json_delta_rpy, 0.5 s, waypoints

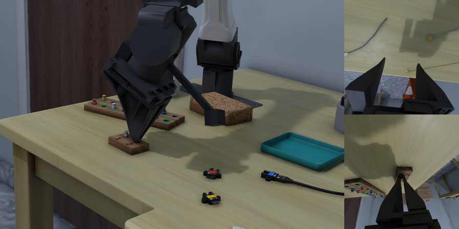R 385 -175 26, 18 -46 -87, 94 33 2, 8. L 397 296 120, -3 5 -100, 0 100 5, 75. Camera 940 447 337, -67 -67 -32, -72 70 5

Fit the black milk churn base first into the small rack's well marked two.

{"right": {"position": {"x": 1.8, "y": 0.7, "z": 0.1}, "rotation": {"roll": 0.2, "pitch": -0.5, "yaw": -0.1}, "grip": 0.30}, "left": {"position": {"x": 0.0, "y": -0.2, "z": -0.1}}}
